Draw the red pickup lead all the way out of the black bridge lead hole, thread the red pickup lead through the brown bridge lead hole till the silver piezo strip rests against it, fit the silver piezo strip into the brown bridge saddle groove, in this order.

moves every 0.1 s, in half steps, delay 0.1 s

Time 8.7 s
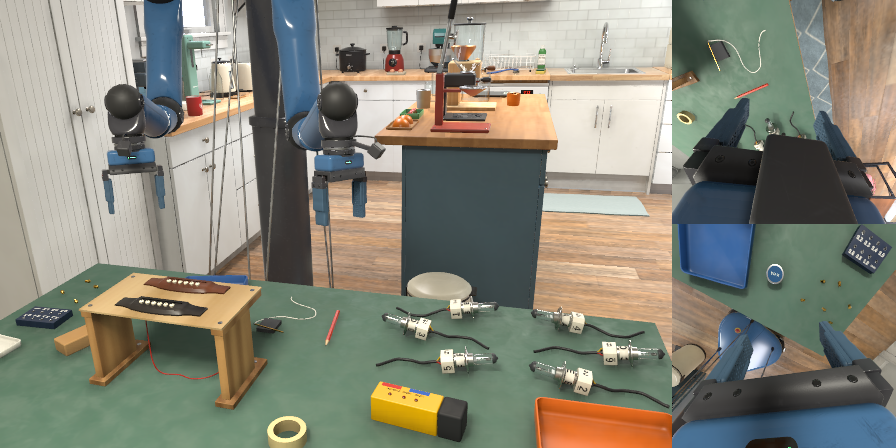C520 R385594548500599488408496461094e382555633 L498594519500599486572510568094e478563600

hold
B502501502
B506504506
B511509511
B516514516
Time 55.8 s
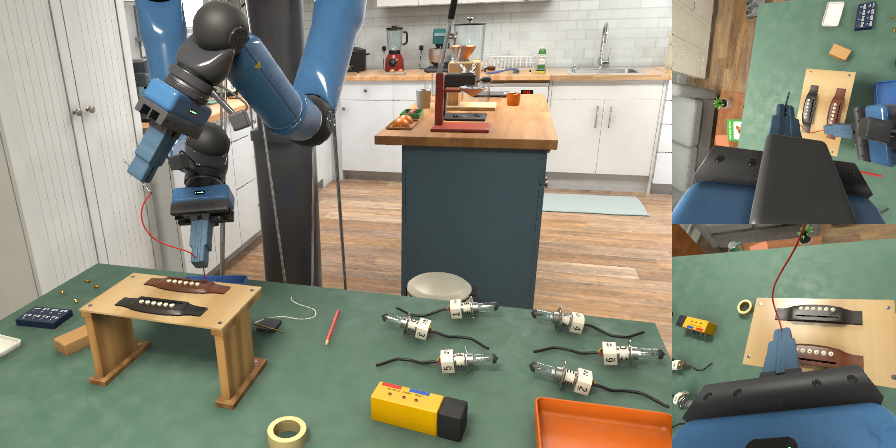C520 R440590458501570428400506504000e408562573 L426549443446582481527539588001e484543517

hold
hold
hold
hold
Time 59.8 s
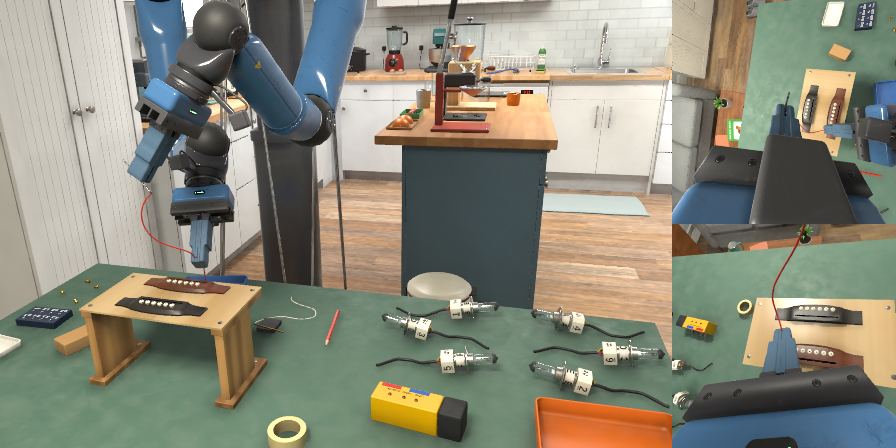C520 R440590458501570428400506504000e408562573 L426549443446582481527539588001e484543517

hold
hold
hold
hold
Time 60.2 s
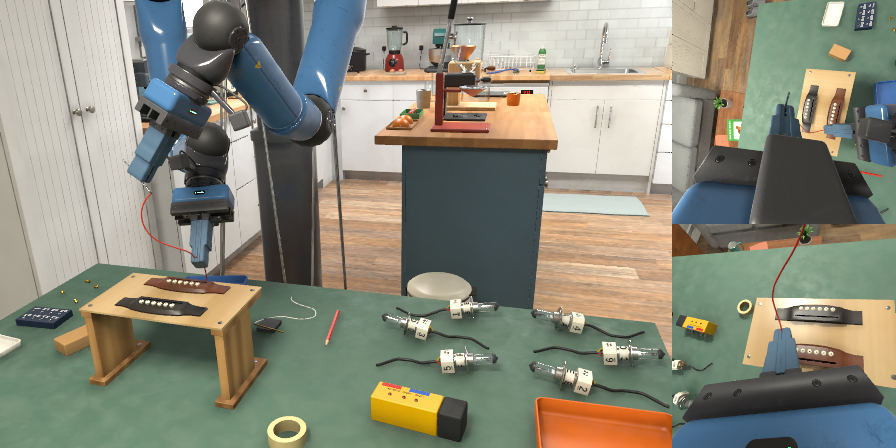C520 R440590458501570428400506504000e408562573 L426549443446582481527539588001e484543517

hold
hold
hold
hold
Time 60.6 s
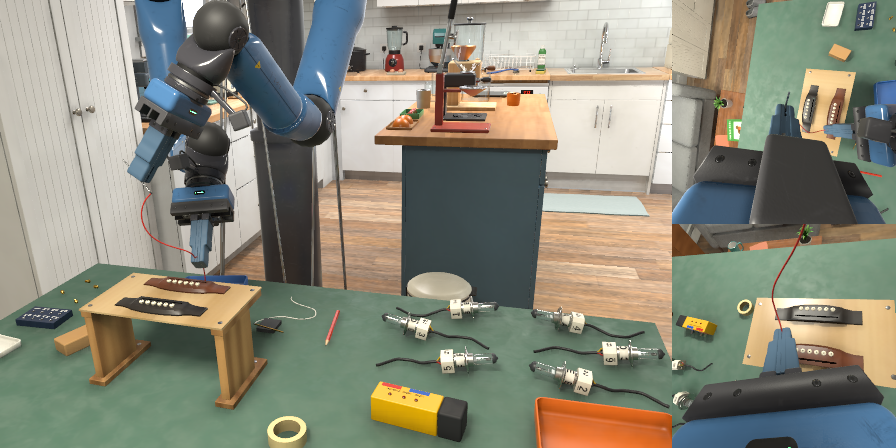C520 R440590458501570428400506504000e408562573 L426549443446582481527539588001e484543517

hold
hold
hold
hold
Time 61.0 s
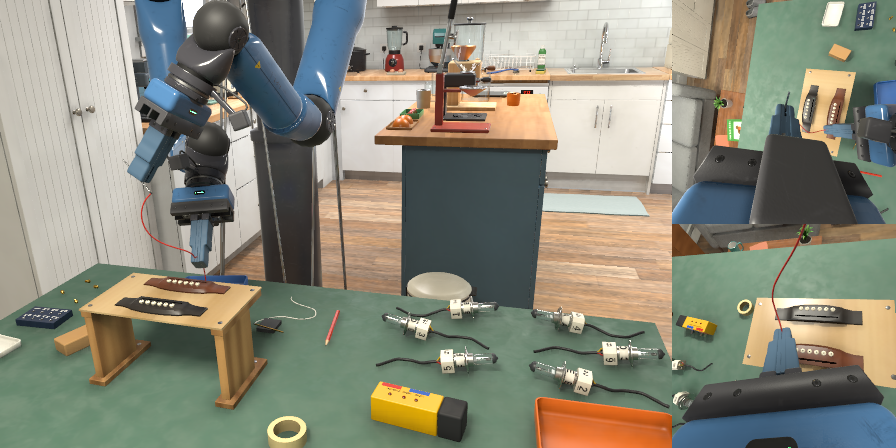C520 R440590458501570428400506504000e408562573 L426549443446582481527539588001e484543517

hold
hold
hold
hold
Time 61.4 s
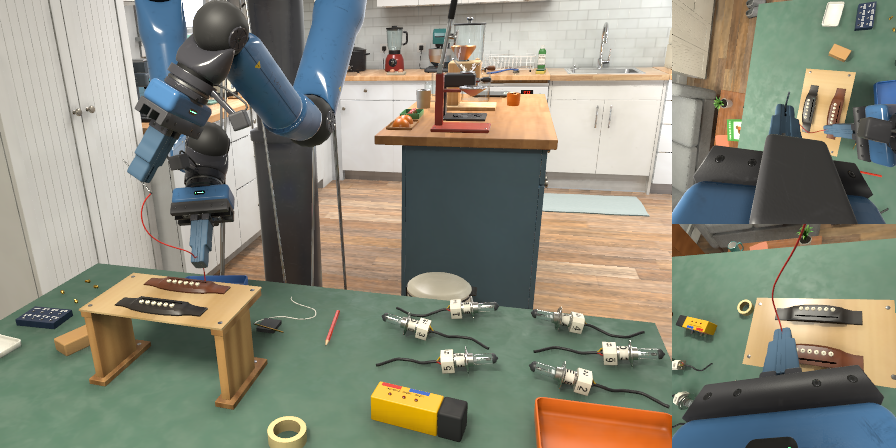C520 R440590458501570428400506504000e408562573 L426549443446582481527539588001e484543517

hold
hold
hold
hold
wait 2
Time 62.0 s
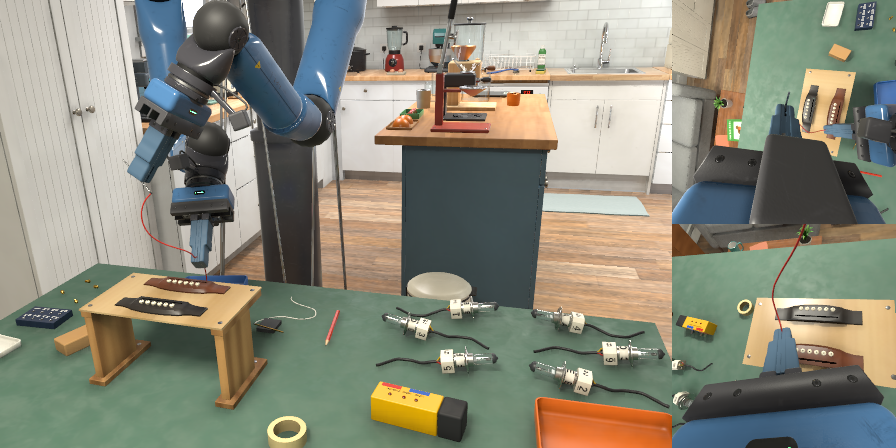C520 R440590458501570428400506504000e408562573 L426549443446582481527539588001e484543517

hold
hold
hold
hold
hold
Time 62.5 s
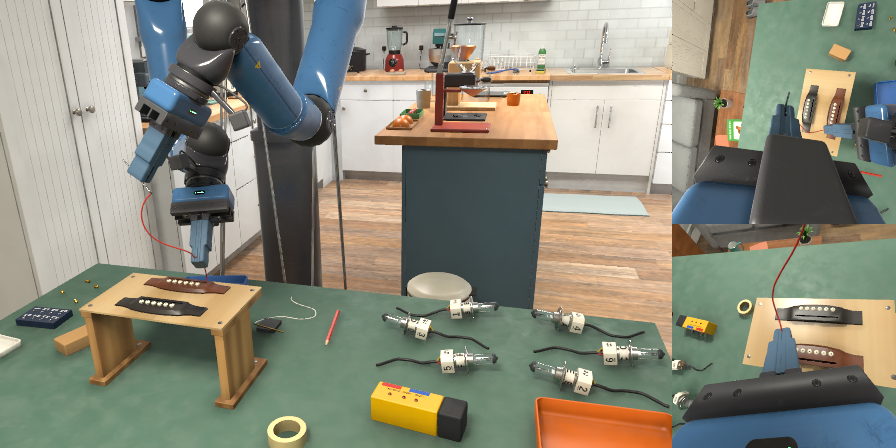C520 R440590458501570428400506504000e408562573 L426549443446582481527539588001e484543517

hold
hold
hold
hold
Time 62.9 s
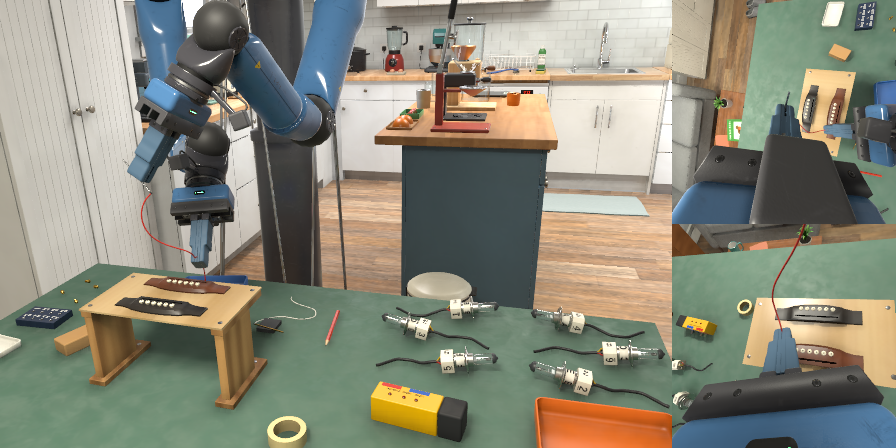C520 R440590458501570428400506504000e408562573 L426549443446582481527539588001e484543517

hold
hold
hold
hold
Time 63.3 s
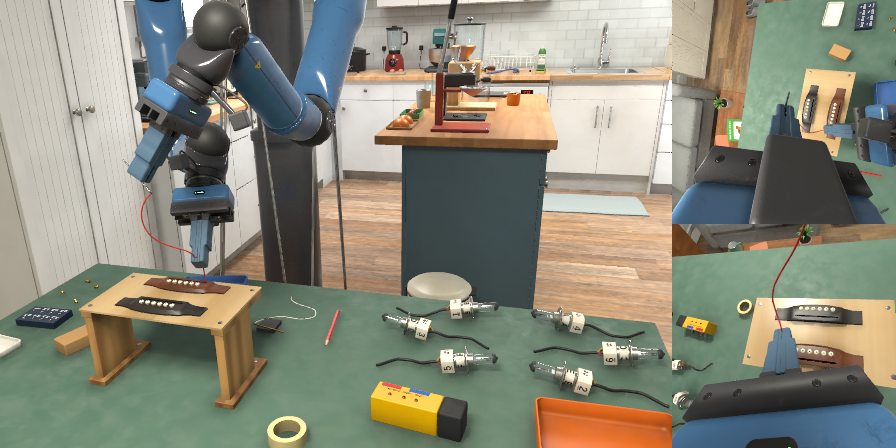C520 R440590458501570428400506504000e408562573 L426549443446582481527539588001e484543517

hold
hold
hold
hold
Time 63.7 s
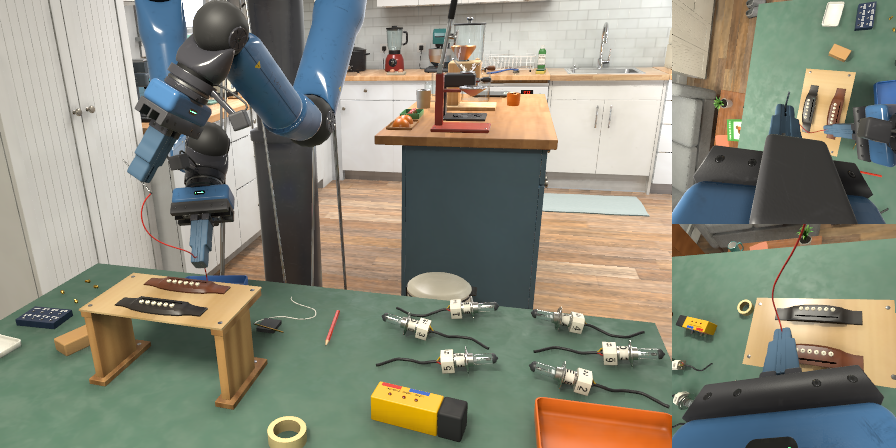C520 R440590458501570428400506504000e408562573 L426549443446582481527539588001e484543517

hold
hold
hold
hold
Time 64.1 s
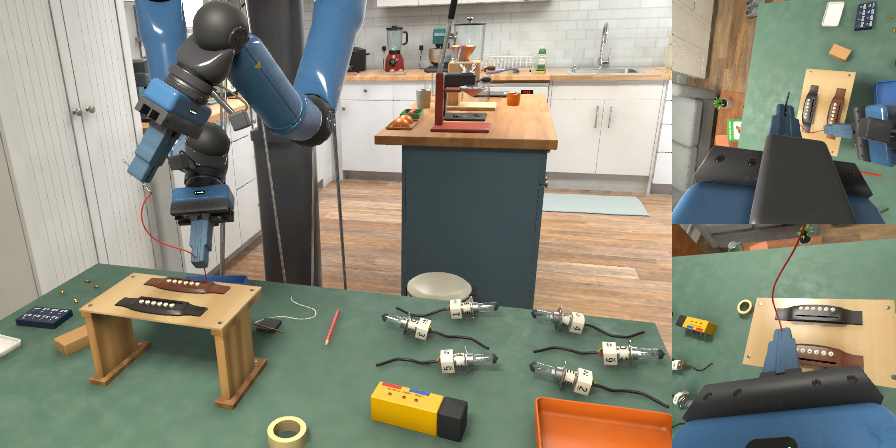C520 R440590458501570428400506504000e408562573 L426549443446582481527539588001e484543517

hold
hold
hold
hold
hold
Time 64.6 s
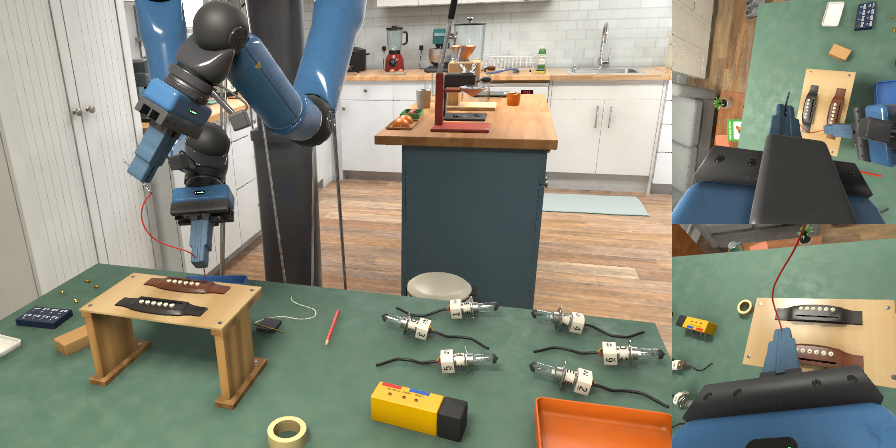C520 R440590458501570428400506504000e408562573 L426549443446582481527539588001e484543517

hold
hold
hold
hold
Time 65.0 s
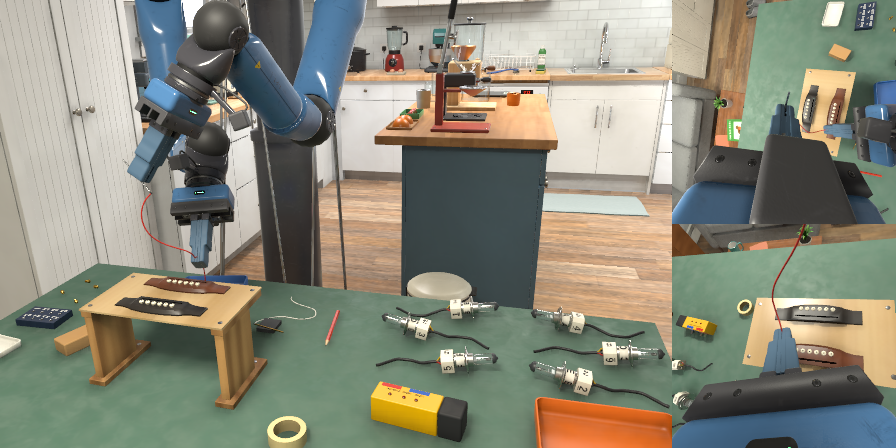C520 R440590458501570428400506504000e408562573 L426549443446582481527539588001e484543517

hold
hold
hold
hold
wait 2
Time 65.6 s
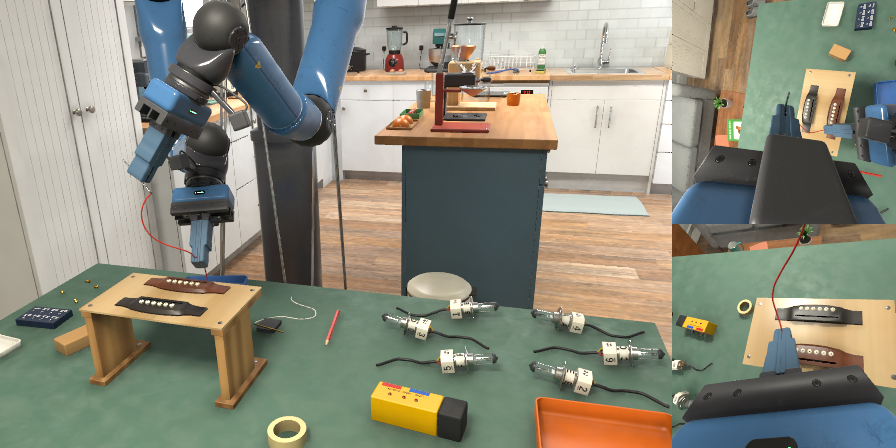C520 R440590458501570428400506504000e408562573 L426549443446582481527539588001e484543517

hold
hold
hold
hold
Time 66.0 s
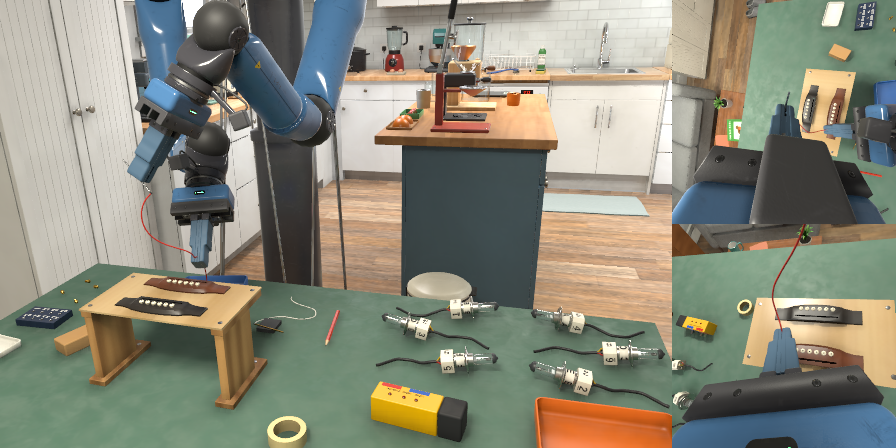C520 R440590458501570428400506504000e408562573 L426549443446582481527539588001e484543517

hold
hold
hold
hold
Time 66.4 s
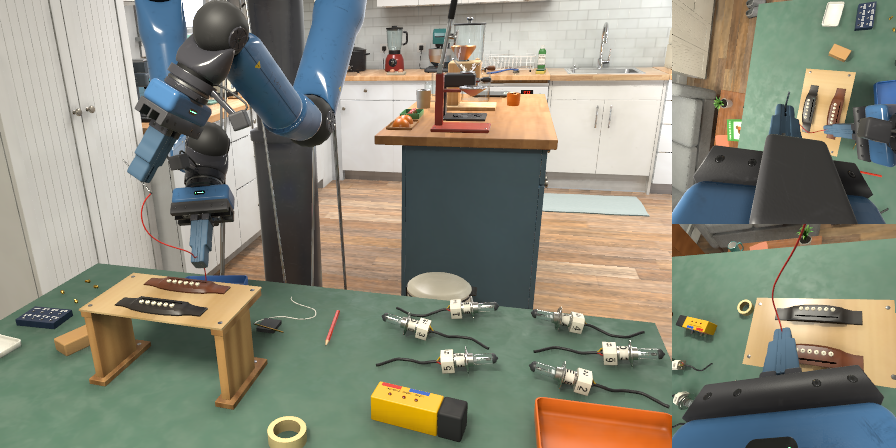C520 R440590458501570428400506504000e408562573 L426549443446582481527539588001e484543517

hold
hold
hold
hold
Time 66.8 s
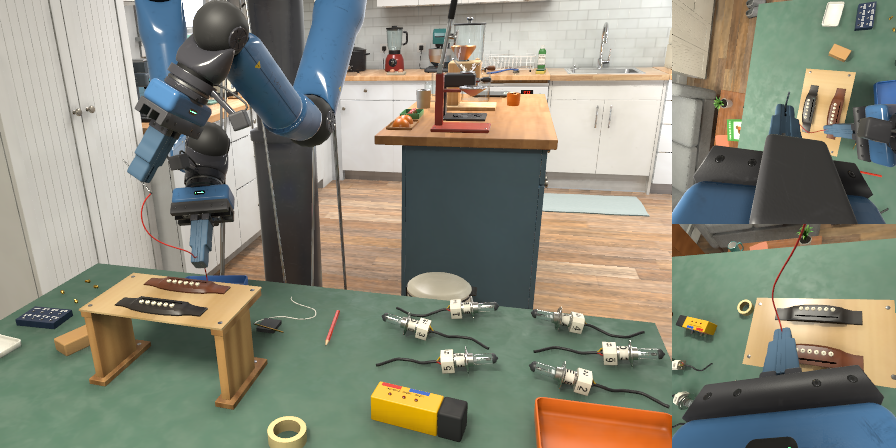C520 R440590458501570428400506504000e408562573 L426549443446582481527539588001e484543517

hold
hold
hold
hold
